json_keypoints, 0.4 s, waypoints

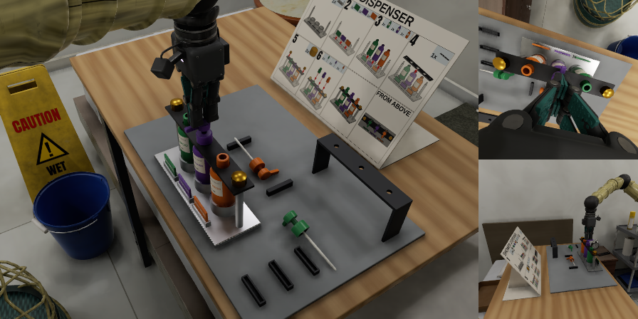R 711 -98 197, 0 0 -100, -22 97 0, 0. Camera 592 -685 653, 22 69 -69, 95 -30 0
{"arm": {"points": [711.0, -97.6, 316.8, 713.6, -107.4, 196.8, 709.1, -87.9, 196.8]}}

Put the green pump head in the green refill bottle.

{"arm": {"points": [740.5, -118.4, 327.0, 743.3, -149.2, 206.9, 718.1, -91.4, 208.0]}}
